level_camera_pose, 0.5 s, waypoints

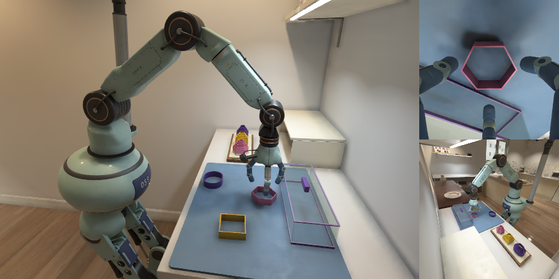R 182 455 694, -1 100 0, 16 0 99, 85, tips 0 -50 147, 44 25 147, -44 25 147. Base. Camera 525, -1 38 92, 100 2 0
R546614423499600500516500599085t500500500i500500500m500500500 B500500500

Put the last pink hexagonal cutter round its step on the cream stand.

R545624424500600500516500599085
